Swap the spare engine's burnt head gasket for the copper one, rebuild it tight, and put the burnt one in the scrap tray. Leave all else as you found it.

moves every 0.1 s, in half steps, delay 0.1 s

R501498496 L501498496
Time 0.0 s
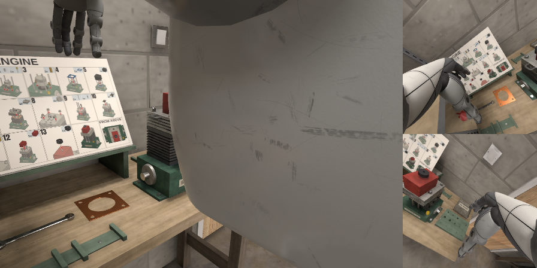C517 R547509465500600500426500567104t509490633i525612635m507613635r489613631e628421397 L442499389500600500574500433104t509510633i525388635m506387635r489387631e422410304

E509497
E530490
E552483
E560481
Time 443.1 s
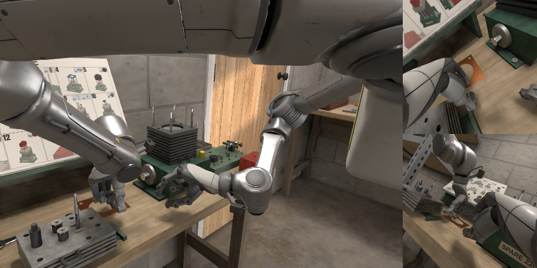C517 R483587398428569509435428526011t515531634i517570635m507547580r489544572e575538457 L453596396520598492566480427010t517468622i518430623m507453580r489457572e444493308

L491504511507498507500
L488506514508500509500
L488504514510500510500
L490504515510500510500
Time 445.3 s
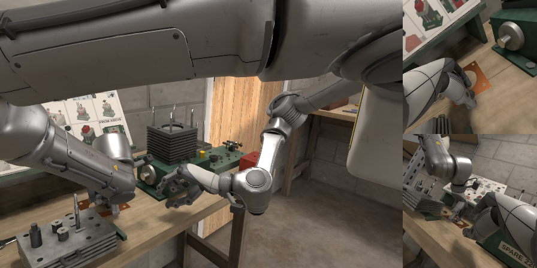C517 R483587398428569509435428526011t515531634i517570635m507547580r489544572e575538457 L446602403507600505568499426003t517464621i519436623m507453580r489457572e445505307

Lt500497501i500504501
Lt500497501i500504501
Lt500497501i500504500
Lt500496501i500503500
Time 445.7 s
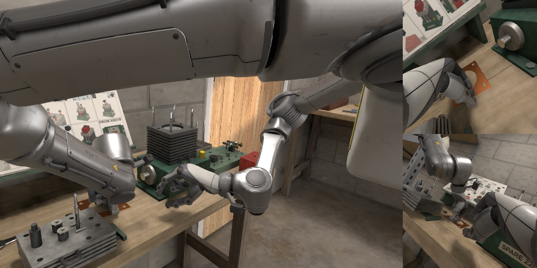C517 R483587398428569509435428526011t515531634i517570635m507547580r489544572e575538457 L446602403507600505568499426000t518460622i519442624m507453580r489457572e445505307

Li500502500
Lt500496501
L501504499500502500500t500499500
L501506499500504500500t500497499i501505498m500500498r500500498
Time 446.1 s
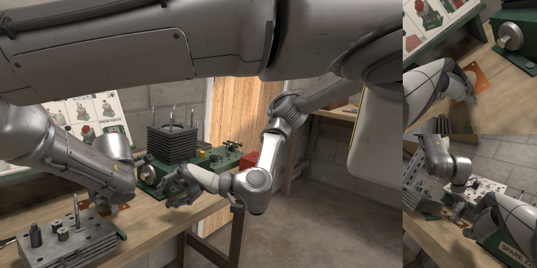C517 R483587398428568509435428526011t515531634i517570635m507547580r489544572e575538457 L446602403507600505568499426000t518457622i519443624m507453580r489457572e445505307

Lt500496498i501506497m500500496r500500497
L503504497497498500500t500496499r500500497
L503504497497496500500t500496499m500500497r500500497
Lt500496499m500500497r500500497
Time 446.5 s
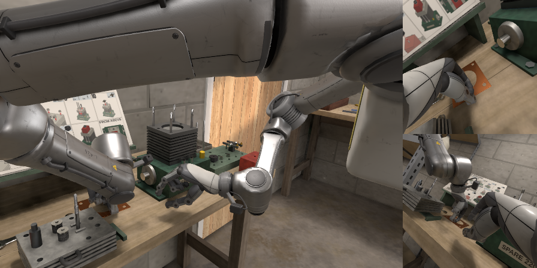C517 R483587398428569509435428526011t515531634i517570635m507547580r489544572e575538457 L446602403508600504567498426000t519457621i520444623m507453576r489457568e445505307

Lt500496499m500500497r500500497
L503504497500500500500t500496499m500500497r500499497
Lt500496499m500500497r500499497
Lt500496499m500500497
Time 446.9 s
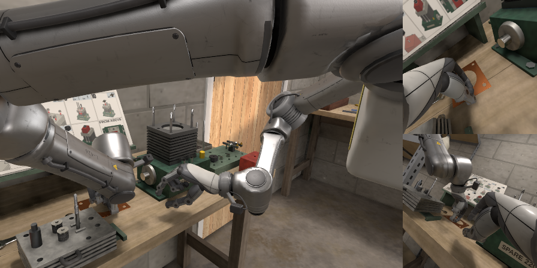C517 R483587398428569509435428526011t515531634i517570635m507547580r489544572e575538457 L446602403508600505568498426000t519456621i520444623m507453573r489456564e445505307

L503502497t500496499m500499498r500499498
L504500496501500501500t500496499
L503496497500500500500t500496499r500499499
L503494497496500498500t500496499
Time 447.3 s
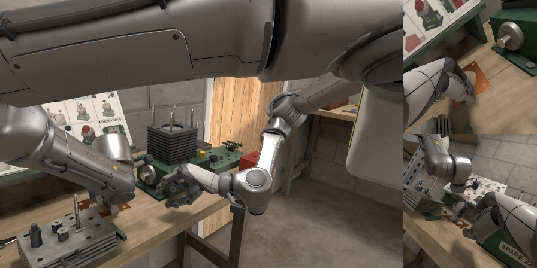C517 R483587398428569509435428526011t515531634i517570635m507547580r489544572e575538457 L446602403507600505568499426000t519456621i520444623m507452570r489455562e445505307

L507492496494500497500t500496499
L513490490493500496500t500496499m500500499
L515488486493498493500t500496499
L515484486493500493500t500496499
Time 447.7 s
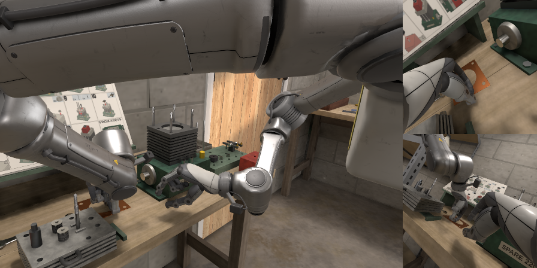C517 R483587398428569509435428526011t515531634i517570635m507547580r489544572e575538457 L448601401510599501568494427000t519457622i520445623m507452570r489454562e445503307

L515484486490500493500
L515486486490500493500
L516486488490500493500t500498499i500503499m500500501
L512488489493500493500m500500502r500500502
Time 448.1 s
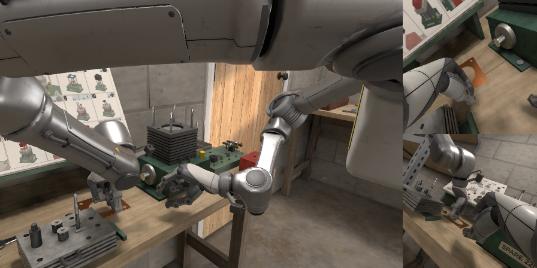C517 R483587398428569509435428526011t515531634i517570635m507547580r489544572e575538457 L451598398516599495567486427000t518457622i520445624m507452569r489454562e444497308

L510490490494500494500m500500503r500501502e498478513
L509494492494500497500i501503498r500501502
L507494496m499500502r500501502
Lt500498499
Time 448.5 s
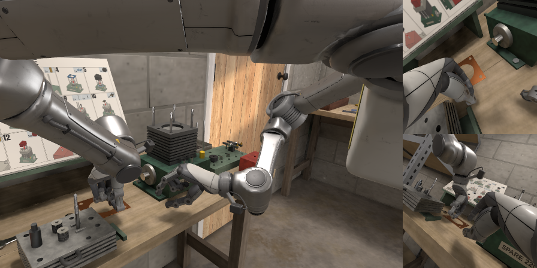C517 R483587398428569509435428526011t515531634i517570635m507547580r489544572e575538457 L452597396519598491567481428000t518457622i520444624m507452572r489455564e444493309

Li500502499
hold
Lm500500501
L503498500500502500500t500502500i500498500m500500502r500500502
Lt499508500i499491500m500500502r500501504
Lt498511500i498486500m500500502r500501505
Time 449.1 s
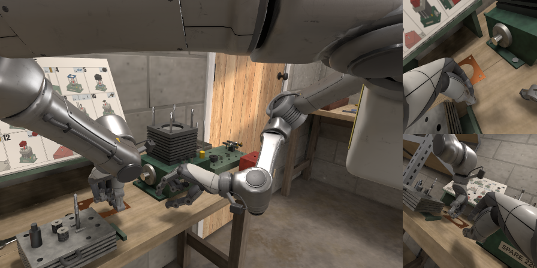C517 R483587398428569509435428526011t515531634i517570635m507547580r489544572e575538457 L452596396519598491566480428000t518458622i520443624m507453574r489456566e444492309

Lm500500502r500501504
Li499494500m500500502r500500502
Lm500500502
Lm500500502
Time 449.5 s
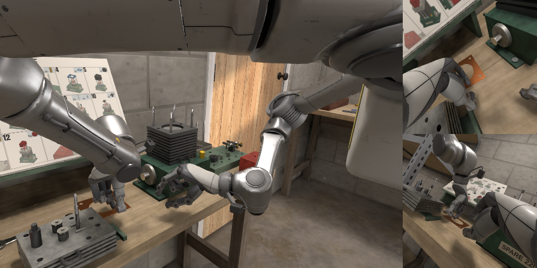C517 R483587398428569509435428526011t515531634i517570635m507547580r489544572e575538457 L452596396519598491566480428011t517468622i518430624m507453577r489457571e444492309

L501498501m500500502
L497500506504498504500m500500502
L494502511510498507500m500500502
L491506514512500510500
L488506514514500512500
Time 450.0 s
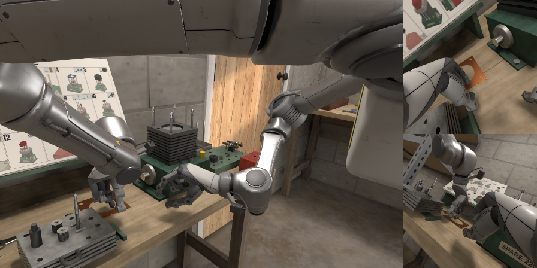C517 R483587398428569509435428526011t515531634i517570635m507547580r489544572e575538457 L451597397517598494567484428011t517469622i518429624m507453579r489457571e444495308

L488506514514500515500
L488506514515500513500
L490506512514500512500
L491506511512498510500
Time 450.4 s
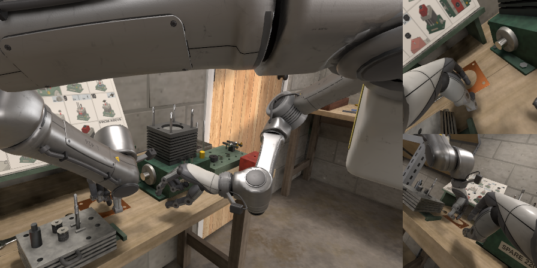C517 R483587398428569509435428526011t515531634i517570635m507547580r489544572e575538457 L448598401508600504568497426011t517469622i518429624m507453580r489457571e445502305

L494508508
L500512503503500503500
L504512502
L503512500
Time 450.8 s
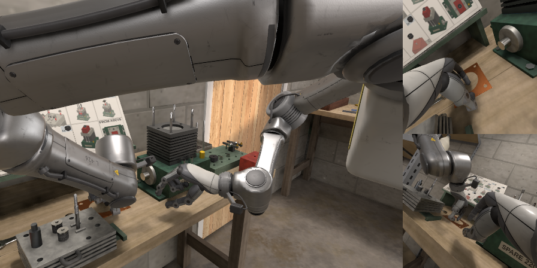C517 R483587398428569509435428526011t515531634i517570635m507547580r489544572e575538457 L446601403503600509568504427011t517469622i518429624m507453580r489457571e446507304

L503508500
Lt500500501
hold
Lt500500502
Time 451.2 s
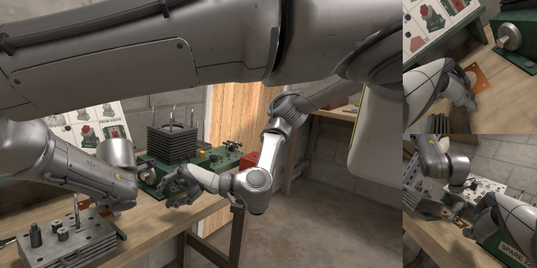C517 R483587398428568509435428526011t515531634i517570635m507547580r489544572e575538457 L446602403503600509568505427011t517468621i518429624m507453580r489457571e446508304

Lt500501502i500501500
Lt500497501i500504500
hold
Li501504500
Lt500497501i500504500
Li500504500
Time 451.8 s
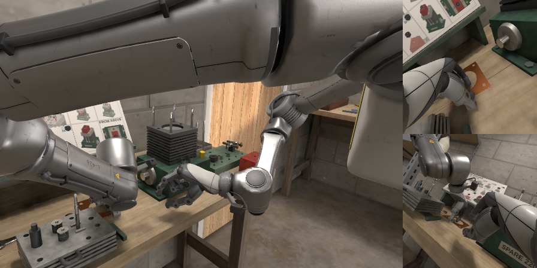C517 R483587398428569509435428526011t515531634i517570635m507547580r489544572e575538457 L447602403503600509568505427008t517467621i518433624m507453580r489457571e446508304

Li500504500
Lt501497501i501504500
Li500504500
Li500504500
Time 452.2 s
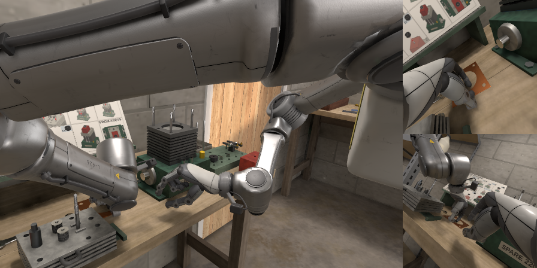C517 R483587398428569509435428526011t515531634i517570635m507547580r489544572e575538457 L447602403503600509568505427003t517465621i519437624m507453580r489457571e446508304

Lt500497501i500504500
Li501504500
Lt500497501i500504500
Lt500497501i500502500
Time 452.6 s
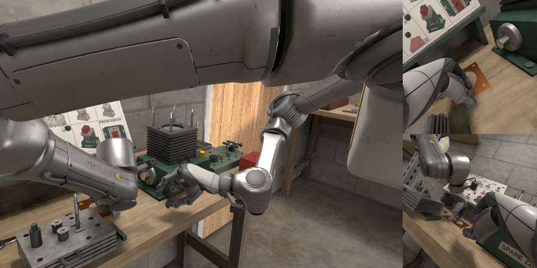C517 R483587398428569509435428526011t515531634i517570635m507547580r489544572e575538457 L446602403503599509568505427000t518462621i519441624m507453580r489457571e446508304

Lt500497501
Lt500497501
Lt500497501
L501506499501502501500t500497501e500500506
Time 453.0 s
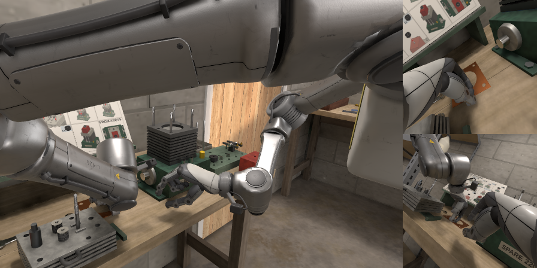C517 R483587398428569509435428526011t515531634i517570635m507547580r489544572e575538457 L447602403503599510568505427000t518458622i519443624m507453580r489457571e446508304

L501506499501504501500t500496501e500500506
L500506500499500501500t500499500i500501499e501506504
Lt501497499i501505497m500500498r500500498e501506504
L501506499499498499500t501497499m500500496r500500497
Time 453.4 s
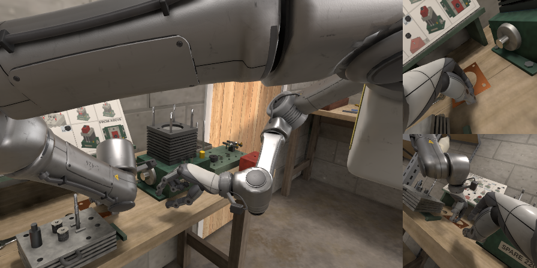C517 R483587398428569509435428526011t515531634i517570635m507547580r489544572e575538457 L446602403503599510567506426000t519456622i519443624m507453580r489457571e446508304

Lr500500497
Lm500500497r500500497
Lm500500497r500500497
Lm500500497r500500497
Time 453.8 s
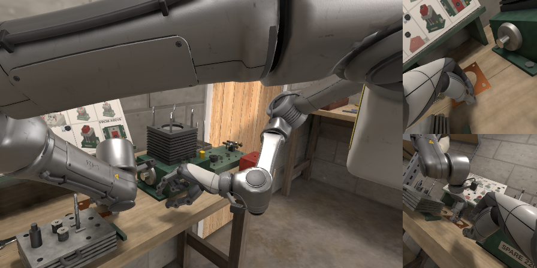C517 R483587398428569509435428526011t515531634i517570635m507547580r489544572e575538457 L446602403503599510568505427000t519456621i520444623m507453575r489457567e446508305

L501502499494500497500m500500497r500499497
L500500500490500493500i501503498m500500497
L500496500490500493500t500500501i501501499m500500497r500499498
L501494499494500494500t500501500m500500499r500499500
